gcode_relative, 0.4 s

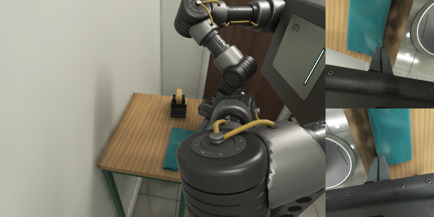R 364 -1 51, 39 15 -91, 92 -14 38, 2. L 381 131 51, 33 -26 -91, -92 14 -37, 2. Base. Camera 489 521 589, 4 -77 -63, -100 -5 0

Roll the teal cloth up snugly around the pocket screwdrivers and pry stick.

T1 G91 G1 X0.3 Y0.6 Z-0.2 A0.0 B0.0 C0.0 S21.6
T2 G91 G1 X-0.1 Y-0.3 Z-0.2 A0.0 B0.0 C0.0 S21.9
